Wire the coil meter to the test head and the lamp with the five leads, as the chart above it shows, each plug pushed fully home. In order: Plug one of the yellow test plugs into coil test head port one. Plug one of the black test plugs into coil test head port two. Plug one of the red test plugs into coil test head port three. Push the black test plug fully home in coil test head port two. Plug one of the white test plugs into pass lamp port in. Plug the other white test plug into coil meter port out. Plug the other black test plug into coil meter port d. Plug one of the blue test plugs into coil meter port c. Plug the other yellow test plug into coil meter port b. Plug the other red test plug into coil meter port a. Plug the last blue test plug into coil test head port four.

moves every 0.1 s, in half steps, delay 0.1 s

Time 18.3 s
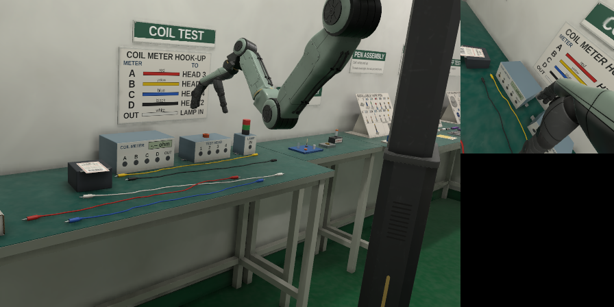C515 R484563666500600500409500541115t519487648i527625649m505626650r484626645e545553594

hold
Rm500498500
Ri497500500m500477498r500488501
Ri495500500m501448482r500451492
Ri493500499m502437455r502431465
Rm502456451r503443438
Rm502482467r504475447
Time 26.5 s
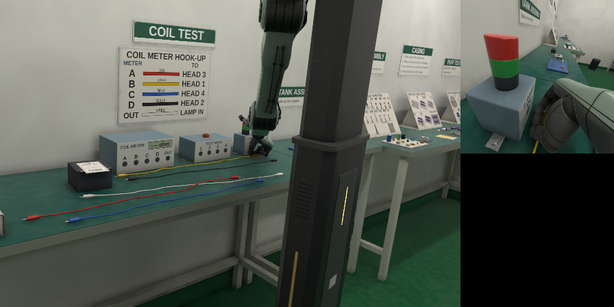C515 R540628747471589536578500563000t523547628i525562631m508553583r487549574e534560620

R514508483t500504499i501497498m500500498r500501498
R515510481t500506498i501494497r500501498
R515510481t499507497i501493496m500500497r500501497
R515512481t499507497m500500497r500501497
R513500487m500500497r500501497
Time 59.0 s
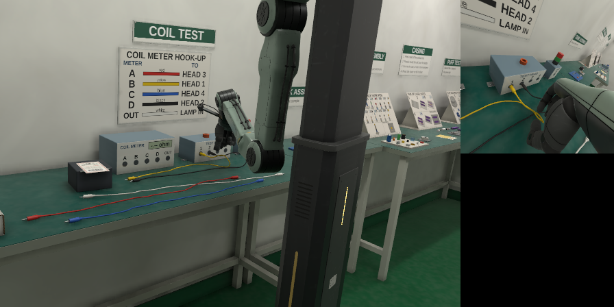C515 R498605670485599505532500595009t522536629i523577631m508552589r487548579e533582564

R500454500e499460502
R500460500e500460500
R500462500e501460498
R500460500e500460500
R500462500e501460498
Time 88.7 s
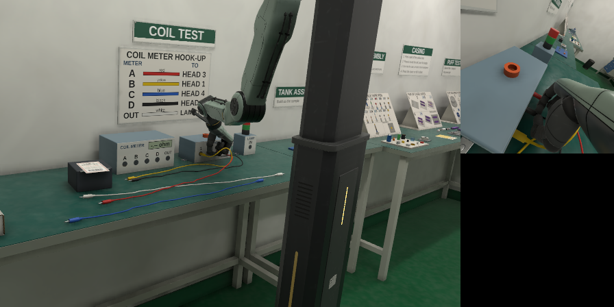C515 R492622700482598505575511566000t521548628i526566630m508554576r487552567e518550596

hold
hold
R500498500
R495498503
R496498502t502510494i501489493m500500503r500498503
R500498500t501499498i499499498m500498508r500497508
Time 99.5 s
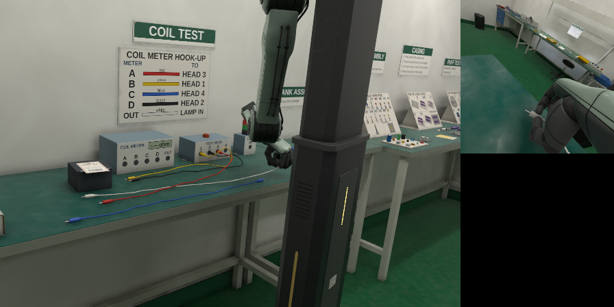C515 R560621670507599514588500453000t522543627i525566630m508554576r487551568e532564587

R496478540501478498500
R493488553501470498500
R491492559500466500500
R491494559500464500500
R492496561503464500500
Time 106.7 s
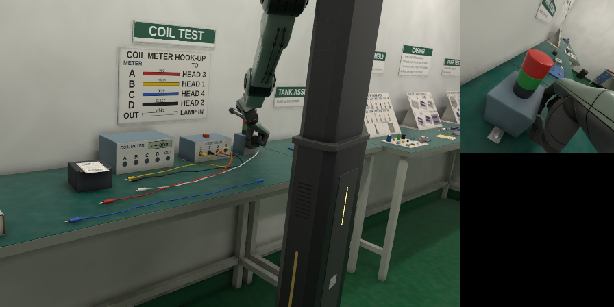C515 R537621746491599509576500565000t521542628i526567631m508554576r487551568e528533638

R500488490500496500500i499501500
R499478482500494500500t500497500i499503499
R497474475500492500500t500499500i500501499
R488478464500484500500t501496500i500505499m500500502r500499502
R477484456500478500500t501493500i499508500m500499507r500498506
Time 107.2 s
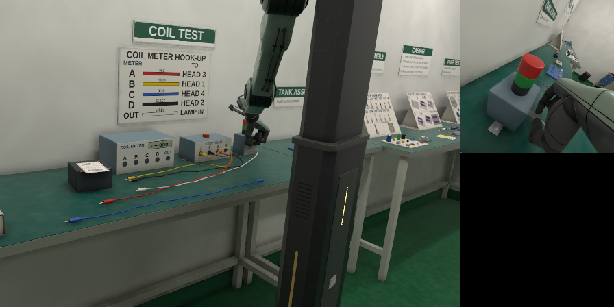C515 R537616742491599509572500569003t521540628i525570631m508554576r487551568e529541629

R470488448500474500500t500493501i498508500m500500507r500499506
R464490440500468500500t500497501m500500507r500499507
R457494432499464502500m500500506r500499506
R453496431499462502500m500499505
R451496430499462502500r500499503
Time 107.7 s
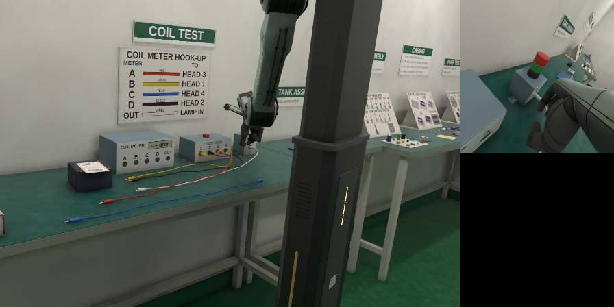C515 R527613725489599507549500587013t522534629i523579631m508553587r487549578e530555609

R450500429499462502500m500500502r500500501
R448502427499462502500
R447502426499462502500
R447502426499462502500
R445502425499462502500
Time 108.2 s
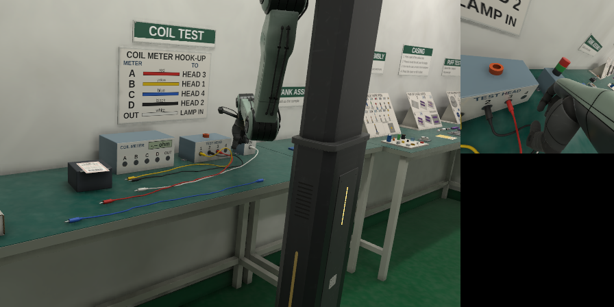C515 R513613705488599502516500599013t522534629i523579631m508552590r487549579e530563590

R442502422499462502500
R439504420497464503500
R437504416497464503500
R438502414499462502500
R437502413499464502500
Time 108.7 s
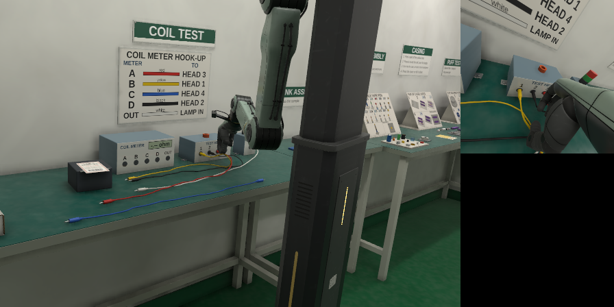C515 R497613683487599498481500598013t522534629i523579631m508553590r487549579e532566574

R437504413497466503500
R437504413497466503500
R435502414499466502500
R435502415499468502500
R437504413497472503500
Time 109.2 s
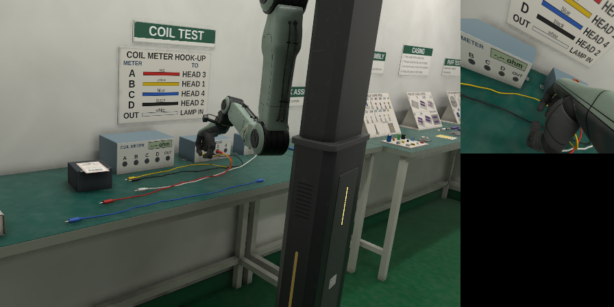C515 R480613659488599494451500587013t522534629i523579631m508553590r487549579e534567560

R435504412497474503500
R435502412499474502500
R437504413499476502500
R437504413496478502500
R437504413496480502500
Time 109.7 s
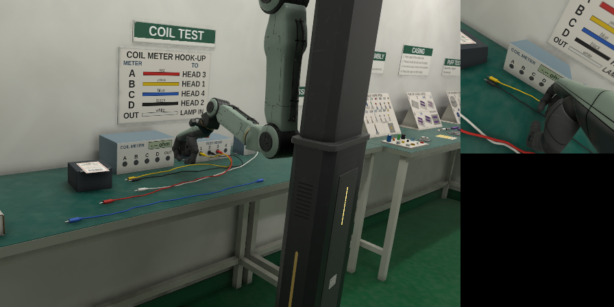C515 R463614635490599491432500573013t522534629i523579631m508553590r487549579e540566551

R437506413497482503500
R437508413497484503500
R438508414499486502500
R443512421499488502500
R453516437
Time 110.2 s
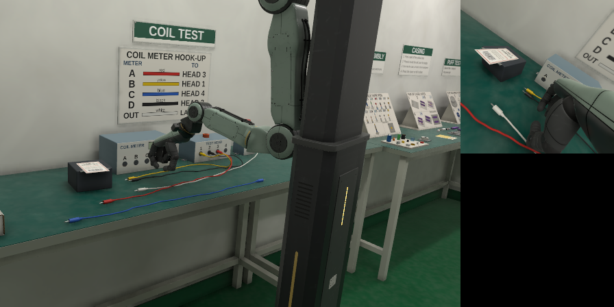C515 R446615612491599489422500562013t522534629i523579631m508553590r487549579e546566552

R465518454497496503500
R480520471
R491518485
R497512495
R498508499
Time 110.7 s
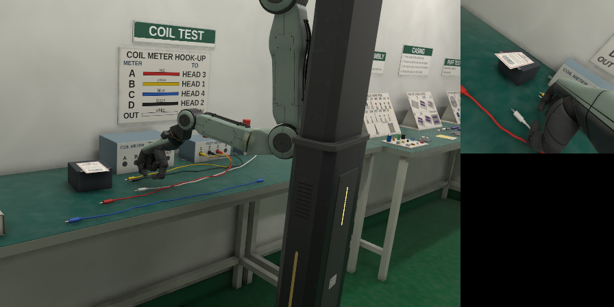C515 R439620602491599488420500560013t522534629i523579631m508553590r487549579e548566554

hold
hold
hold
R488510483
R478522470
R478532470
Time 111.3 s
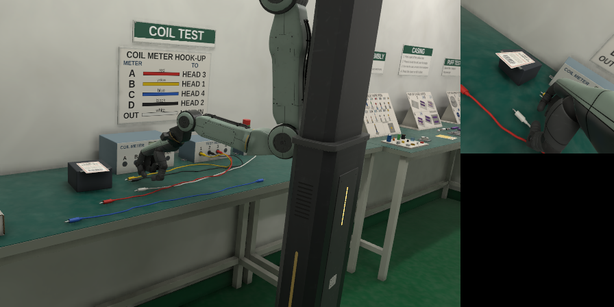C515 R438621601490599488420500560013t522534629i523579631m508553590r487549579e547566555

R484536479
R493530489
R498520496
R500512500
hold
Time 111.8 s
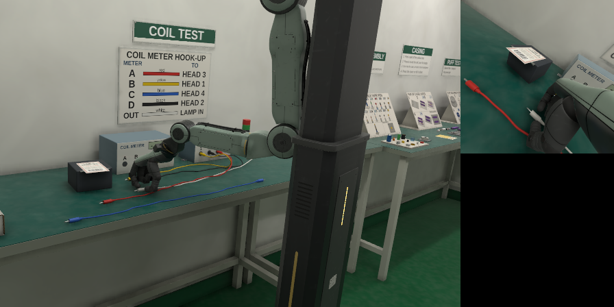C515 R435629596490599488420500560013t522534629i523579631m508553590r487549579e547566556

hold
Rt500502500i500498500
Rt500505500i501495500
hold
R500500500i501495500
Ri500495500
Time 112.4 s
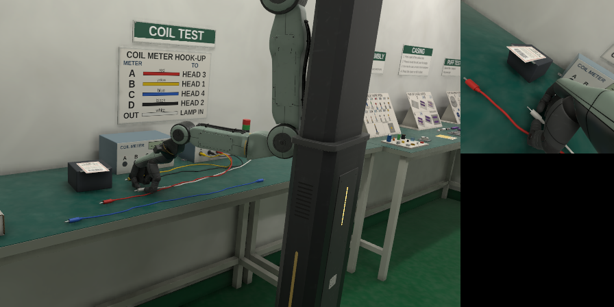C515 R435630596490599488420500560007t522537629i524575631m508553590r487549579e547566556

Rt500502500i500495500
Rt500502500i500495500
Rt500503500i501495500
Rt500499500i500499500
Rt500506497i501495497m500500498r500500499
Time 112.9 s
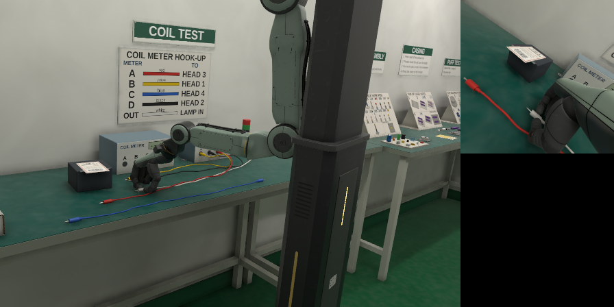C515 R435630596490599488420500560001t522540629i524568631m508553590r487549579e547566556

Rt501512494i502489493m500499496r500500496
Rt502517491i503485490
Rt503515493i503487492m500500496r500500496
Rt503516493i503485492m500500496r500500497
Rm500500496r500500497
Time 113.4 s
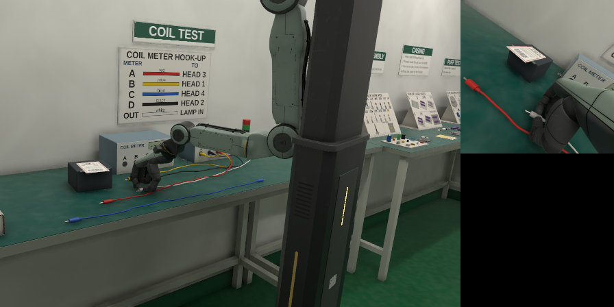C515 R435630596490599488420500560000t522542627i525566630m508552585r487549575e547566556

Ri503485491m500500496r500501497
Rm500500496r500501497
hold
Rm500501497r500501497
hold
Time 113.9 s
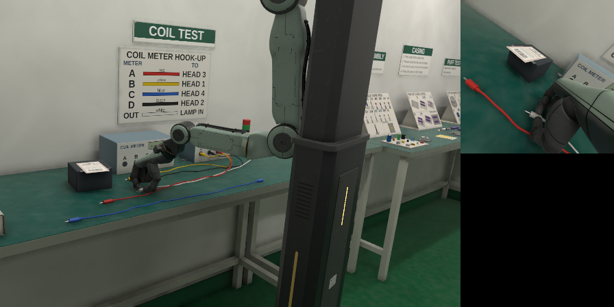C515 R435630596490599488420500560000t521543628i526566630m508552579r487550570e547566556

hold
Rm500501499r499501499
R500498500
R500496500
R500492500
R500486500
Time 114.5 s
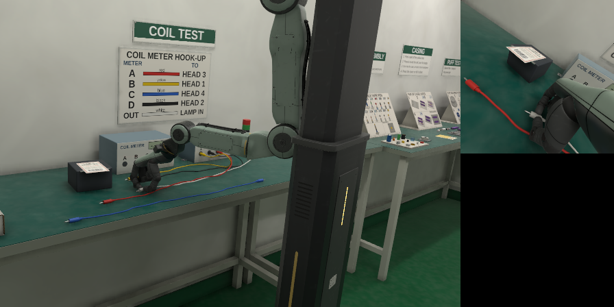C515 R435629596490599488420500560000t521543628i526566630m508554576r486551568e547566556

R500482500
R500478500
R500476500
R500476500
R500478500t504515492
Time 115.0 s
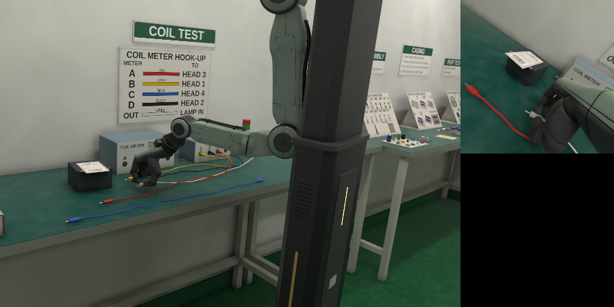C515 R435624596490599488420499560000t521543628i526566630m508554576r486551568e547566556

R500486500498500499500
hold
hold
hold
hold
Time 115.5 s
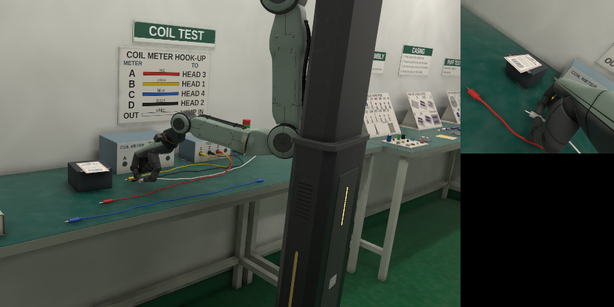C515 R435621596491599487420500560000t522543628i526566630m508554576r486551568e547566556

hold
R504486508500506500500
R507476516500516500500
R514480524500524500500
R519488531501532498500t505516492
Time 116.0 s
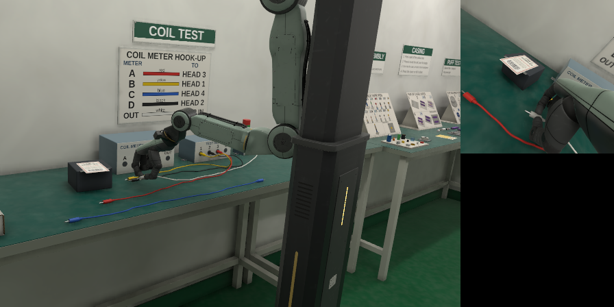C515 R436619598490599488424500564000t522543628i526566630m508554576r486551568e547566556

R522494536501536498500
R522496536501536498500
R521498538501536498500
R521498538501538498500
R521498538501538498500
